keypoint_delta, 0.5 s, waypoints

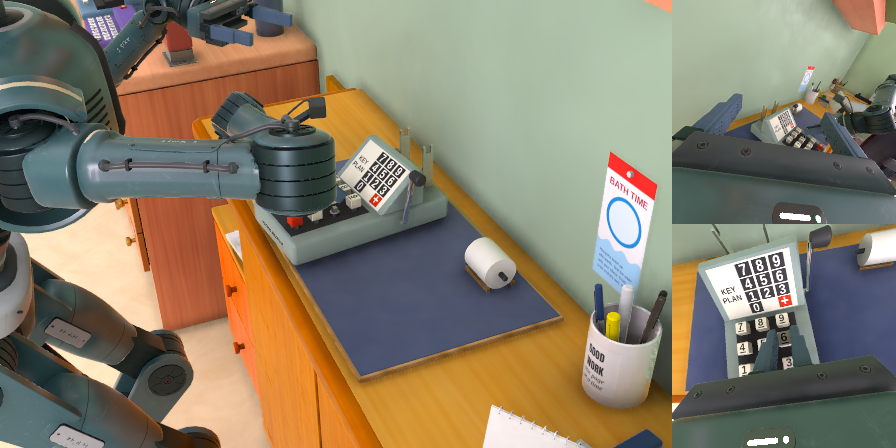R -33 663 1115, 59 75 30, 46 -1 -89, 18. L -136 485 1343, 88 7 -48, -47 -7 -88, 110. Base. Camera 1524, -2 55 84, 100 4 0

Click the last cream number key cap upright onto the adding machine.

R500504502503500492496500506 L500500500
